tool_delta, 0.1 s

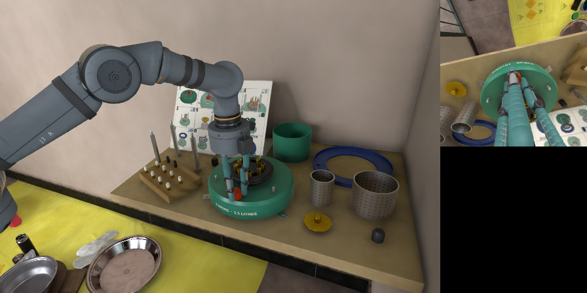R -6 442 575, 0 100 -1, -100 0 -7, 31. Base. Camera 523, -5 46 88, 99 11 0

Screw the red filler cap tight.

R499500500500499501510
